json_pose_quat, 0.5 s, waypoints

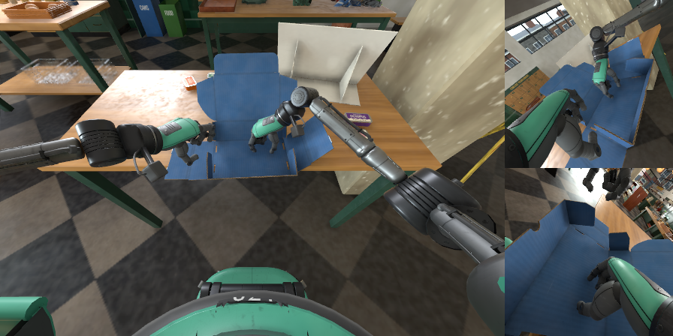R 538 -39 818, 0 -3 -100, 11 99 -3, 28, tips 15 17 125, 15 77 125, 6 43 74, -10 40 66, -22 39 59. L 455 132 913, 27 -22 -94, -72 60 -35, 29, tips 17 -16 107, 16 -77 108, 6 -44 75, -10 -41 66, -22 -39 60. Base. Head 0 46. Camera 140 -1 1263, 58 0 -81, 0 -100 0
{"right": {"position": [0.538, -0.039, 0.818], "rotation": [0.000, 0.056, 0.998, -0.017], "gripper": 0.028, "thumb": [0.015, 0.017, 0.125], "index": [0.015, 0.077, 0.125], "middle": [0.006, 0.043, 0.074], "ring": [-0.010, 0.040, 0.066], "little": [-0.022, 0.039, 0.059]}, "left": {"position": [0.455, 0.132, 0.913], "rotation": [0.078, -0.418, 0.891, -0.158], "gripper": 0.029, "thumb": [0.017, -0.016, 0.107], "index": [0.016, -0.077, 0.108], "middle": [0.006, -0.044, 0.075], "ring": [-0.010, -0.041, 0.066], "little": [-0.022, -0.039, 0.060]}, "base": [0.000, 0.000, 0.000], "head": [-0.001, 0.801]}

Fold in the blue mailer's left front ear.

{"right": {"position": [0.536, -0.040, 0.801], "rotation": [-0.007, 0.055, 0.998, -0.036], "gripper": 0.036, "index": [0.015, 0.092, 0.126], "ring": [-0.010, 0.040, 0.065], "little": [-0.021, 0.039, 0.059]}, "left": {"position": [0.388, 0.083, 0.879], "rotation": [0.039, -0.297, 0.945, -0.129], "thumb": [0.017, -0.017, 0.107], "middle": [0.006, -0.043, 0.075], "ring": [-0.010, -0.040, 0.065], "little": [-0.021, -0.039, 0.059]}}
